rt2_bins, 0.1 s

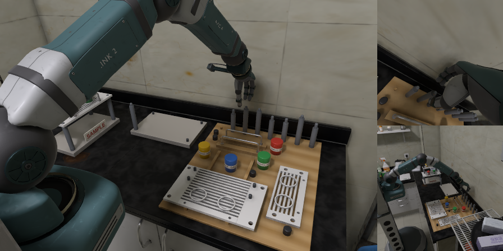R 729 -265 154, -1 0 -100, 92 -39 -1, 43, tips 15 18 124, 23 76 125, 7 76 125. Base. Camera -147 -313 601, 81 24 -53, 25 -97 -6

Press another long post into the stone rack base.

0 128 127 128 128 128 128 141 128 128 128 128 128 128 128 128 128 128 128 128
